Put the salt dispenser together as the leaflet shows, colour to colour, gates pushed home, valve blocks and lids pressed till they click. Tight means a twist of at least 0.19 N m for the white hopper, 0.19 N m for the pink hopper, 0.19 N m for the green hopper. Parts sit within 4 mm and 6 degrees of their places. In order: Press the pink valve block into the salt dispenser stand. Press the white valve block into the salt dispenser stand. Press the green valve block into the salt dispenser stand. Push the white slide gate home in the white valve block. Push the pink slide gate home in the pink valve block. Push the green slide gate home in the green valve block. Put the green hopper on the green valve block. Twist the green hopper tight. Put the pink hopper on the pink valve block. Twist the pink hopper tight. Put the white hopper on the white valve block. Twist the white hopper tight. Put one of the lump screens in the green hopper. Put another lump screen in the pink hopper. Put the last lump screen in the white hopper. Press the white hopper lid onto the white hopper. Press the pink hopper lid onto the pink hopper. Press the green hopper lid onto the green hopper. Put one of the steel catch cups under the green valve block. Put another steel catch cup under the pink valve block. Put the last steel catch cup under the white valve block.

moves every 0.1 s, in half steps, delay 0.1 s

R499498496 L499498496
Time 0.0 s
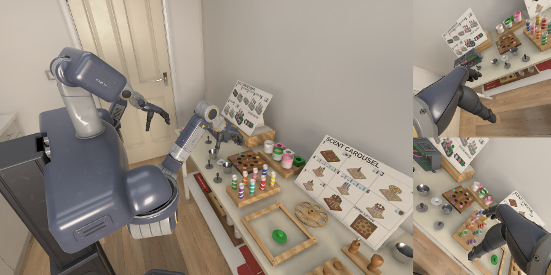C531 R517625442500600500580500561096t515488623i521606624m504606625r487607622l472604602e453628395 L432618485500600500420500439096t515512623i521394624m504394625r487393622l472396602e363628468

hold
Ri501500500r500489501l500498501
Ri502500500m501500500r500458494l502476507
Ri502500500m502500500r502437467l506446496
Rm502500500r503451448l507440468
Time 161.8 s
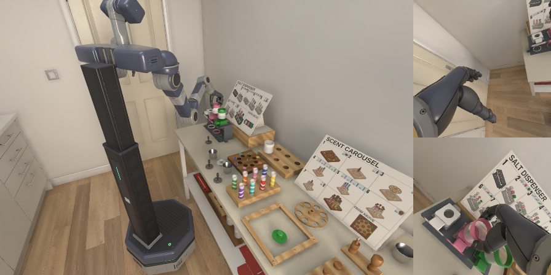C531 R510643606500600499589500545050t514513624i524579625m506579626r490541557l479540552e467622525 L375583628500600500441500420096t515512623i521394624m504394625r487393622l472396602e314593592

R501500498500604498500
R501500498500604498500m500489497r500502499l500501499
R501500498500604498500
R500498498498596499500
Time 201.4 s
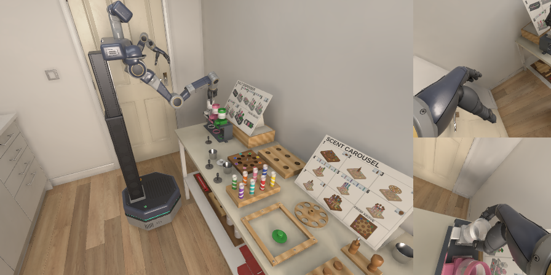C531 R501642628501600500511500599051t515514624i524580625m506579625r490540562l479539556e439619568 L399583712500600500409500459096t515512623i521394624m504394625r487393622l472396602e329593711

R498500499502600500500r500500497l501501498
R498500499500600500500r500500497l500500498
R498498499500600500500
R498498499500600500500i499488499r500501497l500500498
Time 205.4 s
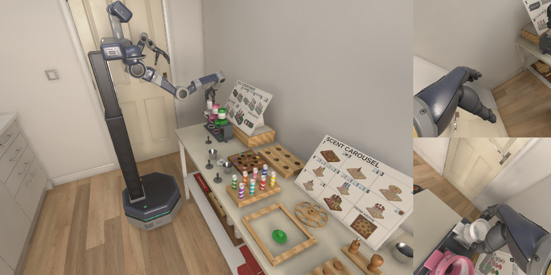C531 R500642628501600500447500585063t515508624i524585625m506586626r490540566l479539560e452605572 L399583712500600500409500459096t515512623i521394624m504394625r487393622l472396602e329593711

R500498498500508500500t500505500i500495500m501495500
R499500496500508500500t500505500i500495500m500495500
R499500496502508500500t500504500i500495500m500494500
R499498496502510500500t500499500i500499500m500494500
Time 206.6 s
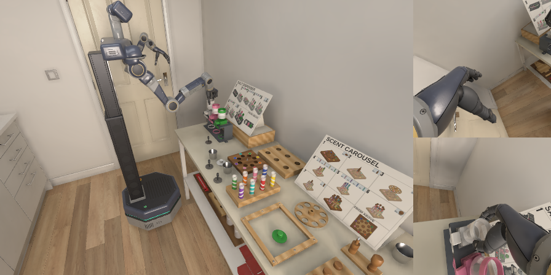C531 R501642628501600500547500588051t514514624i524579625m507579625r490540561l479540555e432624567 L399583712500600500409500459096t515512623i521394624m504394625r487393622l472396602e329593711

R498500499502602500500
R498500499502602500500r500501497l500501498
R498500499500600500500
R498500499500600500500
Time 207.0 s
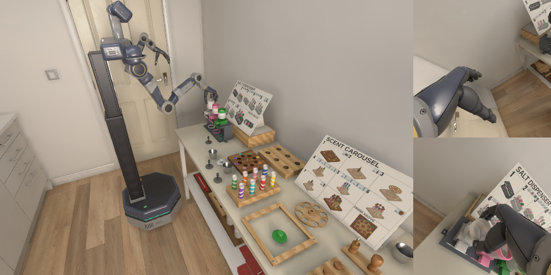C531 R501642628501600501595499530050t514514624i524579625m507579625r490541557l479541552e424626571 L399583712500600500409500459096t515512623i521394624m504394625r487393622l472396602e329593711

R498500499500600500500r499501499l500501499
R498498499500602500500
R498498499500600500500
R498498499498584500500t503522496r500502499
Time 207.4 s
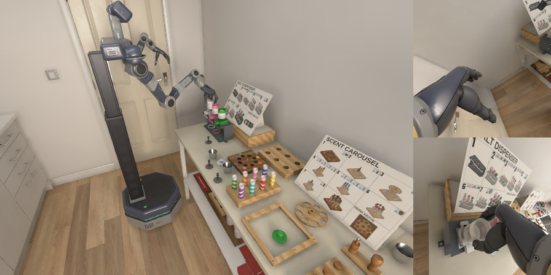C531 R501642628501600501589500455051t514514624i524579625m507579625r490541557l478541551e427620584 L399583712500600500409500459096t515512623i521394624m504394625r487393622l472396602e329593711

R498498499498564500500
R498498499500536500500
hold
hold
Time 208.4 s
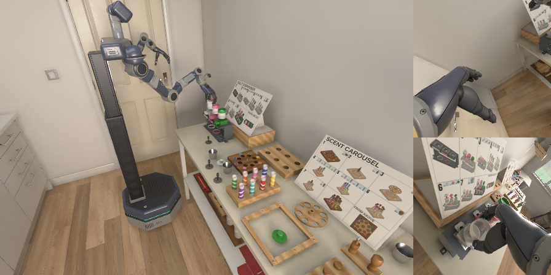C531 R501642628501600500573500432051t515513624i524580625m507579625r490543556l478542551e430615590 L399583712500600500409500459096t515512623i521394624m504394625r487393622l472396602e329593711

R498498499500488500500t500498500i500503500m500503500
R500498498500470500500t500497500i500503500m500504500
R500500498500446500500t500496500i500504500m500504500r500499502l500499501
R497500497500422500500i500502500r500497503l500499504
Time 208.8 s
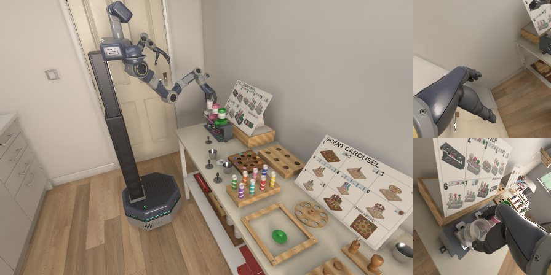C531 R501642628500600500584500446058t515510624i524583625m506584625r490543556l478541551e428619585 L399583712500600500409500459096t515512623i521394624m504394625r487393622l472396602e329593711

R499500494500406500500r500498506l500499503
R499500494500398498500r500499504l501499505
R499498496500398498500l501499504
R500498498500398500500i499500500r500500502l501499504
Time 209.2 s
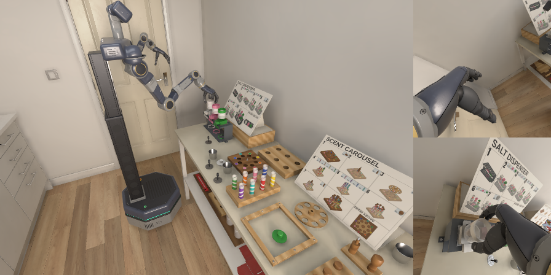C531 R500642628501600500599499515062t515508624i524585625m506585625r490540562l478540556e424626572 L399583712500600500409500459096t515512623i521394624m504394625r487393622l472396602e329593711

R500500498500398500500r500500502l500500502
R499500496500398500500r500500502
R499500496500398500500r500500502l500500501
R499498496500396502500r500500502
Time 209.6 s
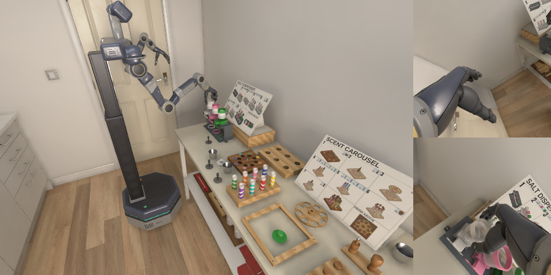C531 R500642628501600499559500580062t515508624i523585625m506585625r490540564l478539559e430624567 L399583712500600500409500459096t515512623i521394624m504394625r487393622l472396602e329593711

R499498496500396502500r500500502
R501498498500398502500
R500498498500400502500
R499498496500414500500
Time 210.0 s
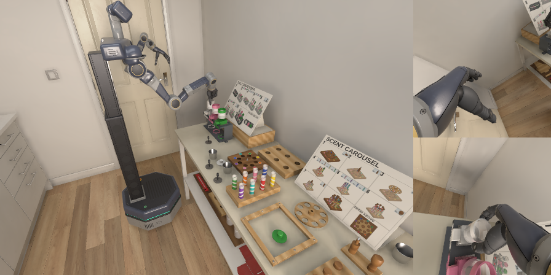C531 R501642628501600500485501599062t515508624i523585625m506585625r490540566l478539560e446613569 L399583712500600500409500459096t515512623i521394624m504394625r487393622l472396602e329593711

R499498494500436500500
R497496497500464500500
hold
hold
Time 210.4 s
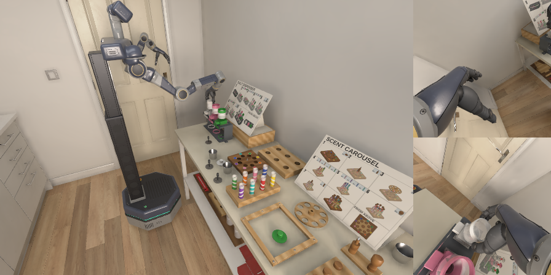C531 R501642628501600500447501585062t515508624i523585625m506585625r490540566l478539560e452605571 L399583712500600500409500459096t515512623i521394624m504394625r487393622l472396602e329593711

hold
R499500496500504500500t500505500i500496500m500496500
R499500496500506500500i500495500m500495500
R499500496500508500500t500505500i500495500m500495500
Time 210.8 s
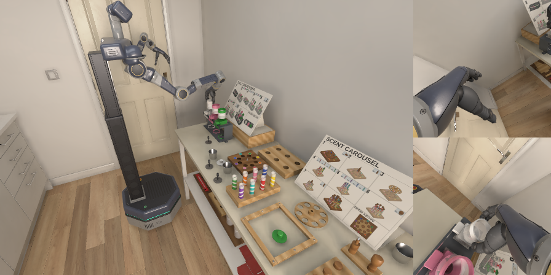C531 R501642628501600500448501586058t515510624i523583625m506583625r490540566l478539560e452606571 L399583712500600500409500459096t515512623i521394624m504394625r487393622l472396602e329593711

R500500498500508500500t500505500i500495500m500495500
R500498498502510500500t500501500i500499500m500499500
R497498497502516500500t501509499i500496499m500496499r500500499l501500499
R499500496500534500500t502518498i499493499m500493498r500500497l501500497
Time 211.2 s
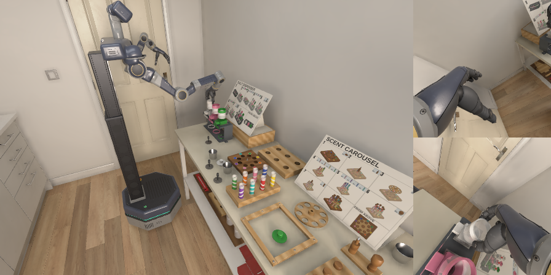C531 R501642628501600500455500589054t515512624i524580626m506581626r490540566l478539560e450608570 L399583712500600500409500459096t515512623i521394624m504394625r487393622l472396602e329593711

R500500498500554500500t502523497i499490499m500490498
R498498499502576500500t502521497r500500497l501500497
R498498499502592500500t502522496i499488498m499488497r500500497l501500497
R498500499502600501500r500500497
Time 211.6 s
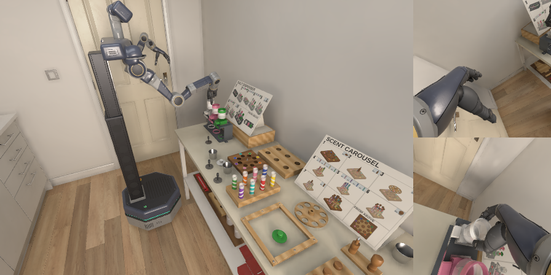C531 R501642628501600500501500600051t515514624i524580625m506580625r490540562l479539556e439619567 L399583712500600500409500459096t515512623i521394624m504394625r487393622l472396602e329593711

R498500499502600501500r500500497l500500498
R498500499500600500500
R498500499500602500500i498488499m500489498r500501497l500500498
R498498499502602500500
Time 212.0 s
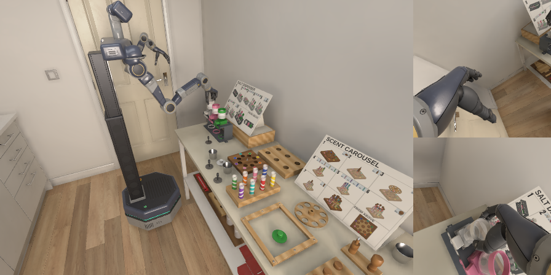C531 R501643628500600500571500571050t514514624i524579625m506580625r490540559l479539554e426626568 L399583712500600500409500459096t515512623i521394624m504394625r487393622l472396602e329593711

R498498499500600500500
R500500498500600500500r499501499l500501499
R500500498500602500500
R500500498500602500500
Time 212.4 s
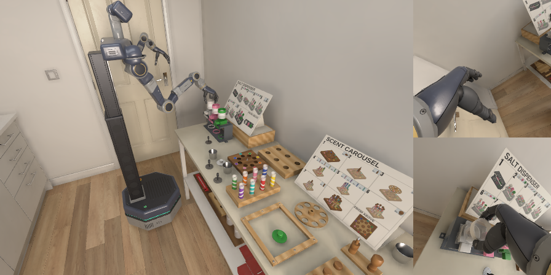C531 R501643628501600501600499502050t515514624i524580626m506580625r490541557l479540552e425624576 L399583712500600500409500459096t515512623i521394624m504394625r487393622l472396602e329593711

R500500498500598500500r500501499l500501499
R500498498500584500500
R498498499498564500500
R497498497498536500500
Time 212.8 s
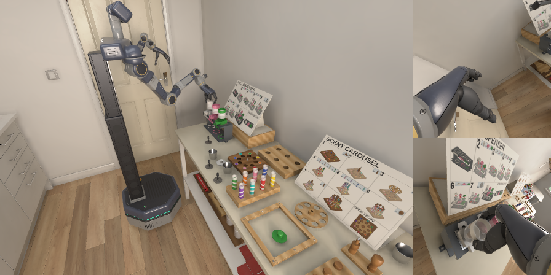C531 R501643628501600501579499438050t514514624i524579626m506580625r490542556l478541551e430616589 L399583712500600500409500459096t515512623i521394624m504394625r487393622l472396602e329593711

R497498497500512500500
hold
hold
R499498496500496502500t501511499i499494499m500494499
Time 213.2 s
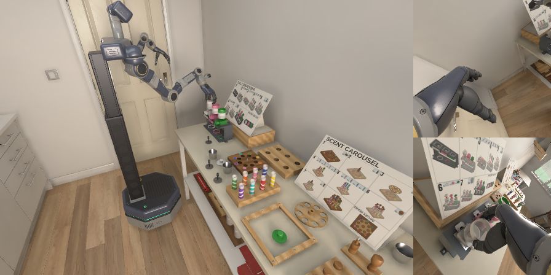C531 R501643628501600500572499431050t515514624i524580626m506580625r490542556l478541551e430615590 L399583712500600500409500459096t515512623i521394624m504394625r487393622l472396602e329593711

R500498498500494500500t499500500i500499500m500499500
R498498499500492500500t499499500i500501500m500502500
R498498499500488500500t499498500i500503500m500503500
R500500498500470500500t500497500i500503500m500504500
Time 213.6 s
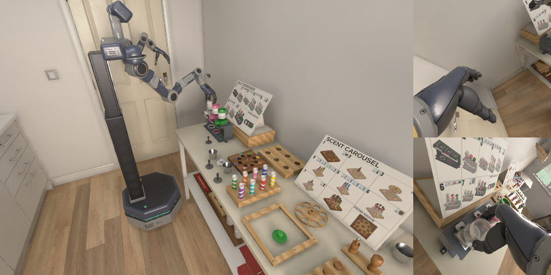C531 R501643628501600500575500434054t515512624i524582626m505582626r490542556l478541551e430616589 L399583712500600500409500459096t515512623i521394624m504394625r487393622l472396602e329593711

R499500496500446500500t500495500i500504500m500504500r500499502l500499501
R497500497500422500500t500497500r500497503l501497503
R499498496500406500500i500501500m501501500r500499506l501499505
R499498496500398500500r500500504l501499504
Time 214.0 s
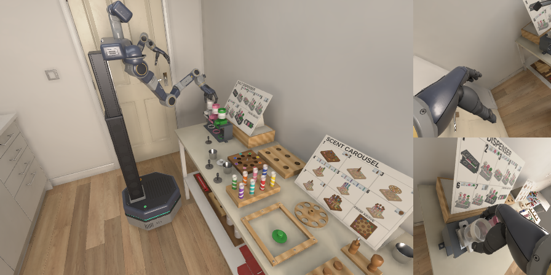C531 R500643628500600500597500476062t515508624i524586626m506586626r490540559l479539553e426623578 L399583712500600500409500459096t515512623i521394624m504394625r487393622l472396602e329593711

R499500496500398498500r500499503
R499500496500398498500r500500502l500500502
R500500498500398500500r500500502l500500502
R500500498500398500500r500500502
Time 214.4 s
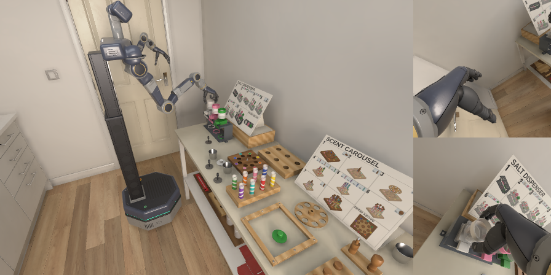C531 R500643628501600499586500552062t515508624i524585626m506586626r490540563l479539557e426626569 L399583712500600500409500459096t515512623i521394624m504394625r487393622l472396602e329593711

R499498496500396500500r500500502l500500502
R499498496500396502500r500500502
R500498498500398502500
R500498498500398502500
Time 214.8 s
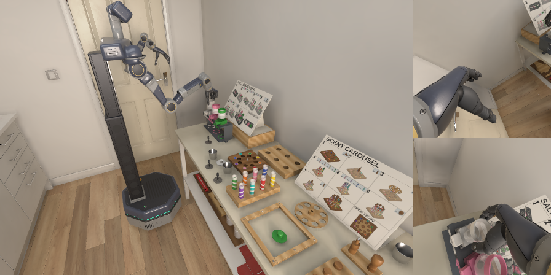C531 R501643628501600499524500597062t515508624i524585626m506586626r490540566l478539559e438620567 L399583712500600500409500459096t515512623i521394624m504394625r487393622l472396602e329593711

R499498496500400502500
R499498496500414500500
R499496496500434500500
R497496497500464500500
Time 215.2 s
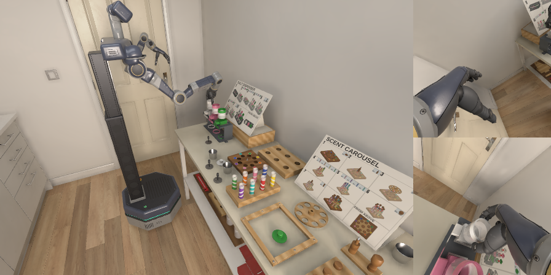C531 R501643628501600500456501590062t515508624i524585626m506586626r490540566l478539559e452606571 L400583712500600500409500459096t515512623i521394624m504394625r487393622l472396602e329593711

hold
hold
hold
R499500496500504500500t500504500i500496500m500496500
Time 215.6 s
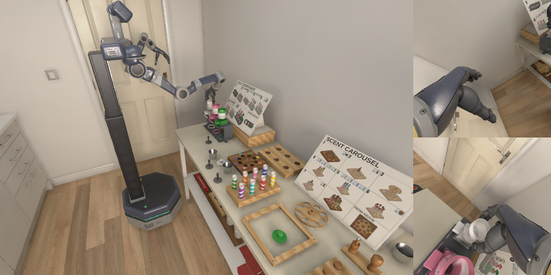C531 R501642628501600500447501585062t515508624i524585626m506586626r490540566l478539559e452605571 L399583712500600500409500459096t515512623i521394624m504394625r487393622l472396602e329593711

R500500498500506500500t500505500m500495500
R500500498500508500500t500505500i500496500m500495500
R497498497500508500500t500505500i500495500m500494500
R497498497502510500500t500499500i500495500m500494500
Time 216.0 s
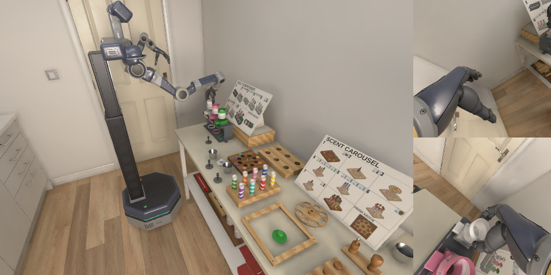C531 R501643628501600500451501587054t514511624i524581626m506581626r490540566l478539559e451607571 L399583712500600500409500459096t515512623i521394624m504394625r487393622l472396602e329593711

R499500496502516500500t501500500i500500499m500499499
R499500496500534500500t502510499i500498499m500496498r500500499l501500499
R499498496500554500500t502519498i499494499m500493498r500500497l501500497
R499498496500576500500t502523496i499490499m499489497
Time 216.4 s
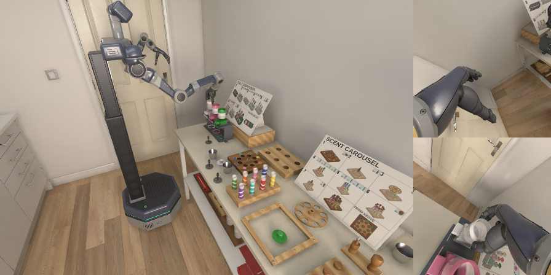C531 R501643628501600500470500595053t514512624i524580625m507580625r490540565l479539559e446613569 L399583712500600500409500459096t515512623i521394624m504394625r487393622l472396602e329593711

R500498498502592500500t502521497r500500497l501500497
R498498499502598500500t502522497i499488499m500487498r500500497
R498498499502600500500r500500497l501501498
R498500499502602501500m500487497r500500497l500500498
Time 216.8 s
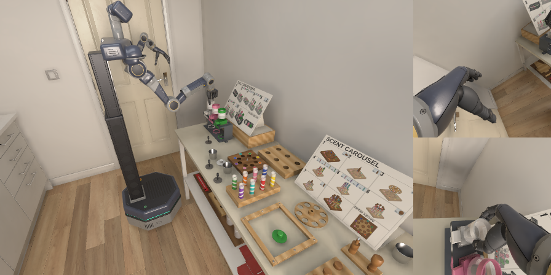C531 R501643628501600500538500592051t514514624i524579625m506580625r490540561l479539555e431624567 L399583712500600500409500459096t515512623i521394624m504394625r487393622l472396602e329593711

R498500499502602501500
R498500499500600500500r500501497l500500498
R498500499500600500500
R498500499500602500500
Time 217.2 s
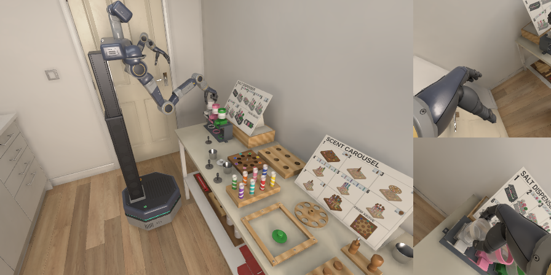C531 R501643628501600501592499539050t514514624i524579625m506580626r490540558l479539553e424626571 L399583712500600500409500459096t515512623i521394624m504394625r487393622l472396602e329593711

R498500499500602500500r499501499l500501499
R500500498500600500500
R498500499499598502500
R498498499499584502500m500488497r500501499l500501499
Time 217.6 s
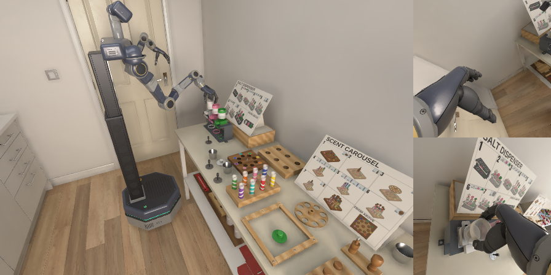C531 R501643628501600501593499464050t514513624i524579625m506579625r490541557l479540552e428620584 L399583712500600500409500459096t515512623i521394624m504394625r487393622l472396602e329593711

R498498499498564500500
R497498497500536500500
R497498497500512500500
hold
